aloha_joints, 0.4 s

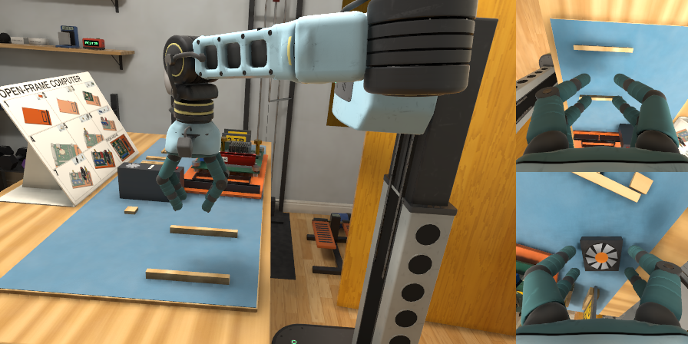R joints 86 48 -109 60 -82 76 -99, 535 -404 41, -11 -3 -99, 34 -94 -1, 70, tips 19 -43 131, 19 43 131, -19 43 131, -19 -43 131. L joints 108 78 -114 120 90 -83 -137, 402 320 142, 0 -1 -100, 100 4 0, 31, tips 19 24 131, 19 -23 131, -19 -24 131, -19 24 131. Torso joints 747. Base. Camera 291 857 396, 1 -94 -35, -100 -4 6
[1.889, 1.358, -1.986, 2.090, 1.578, -1.441, -2.387, 0.28, 0.019, 0.024, 0.131, 0.019, -0.023, 0.131, -0.019, -0.024, 0.131, -0.019, 0.024, 0.131, 1.502, 0.845, -1.901, 1.055, -1.430, 1.335, -1.730, 0.63, 0.019, -0.043, 0.131, 0.019, 0.043, 0.131, -0.019, 0.043, 0.131, -0.019, -0.043, 0.131, 0.747, 0.000, 0.000, 0.000]

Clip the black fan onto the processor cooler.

[1.889, 1.356, -1.986, 2.089, 1.579, -1.441, -2.386, 0.28, 0.019, 0.023, 0.131, 0.019, -0.023, 0.131, -0.019, -0.024, 0.131, -0.019, 0.024, 0.131, 1.465, 0.822, -1.904, 1.023, -1.436, 1.303, -1.740, 0.36, 0.019, -0.027, 0.129, 0.019, 0.022, 0.128, -0.019, 0.023, 0.128, -0.019, -0.023, 0.128, 0.747, 0.000, 0.000, 0.000]
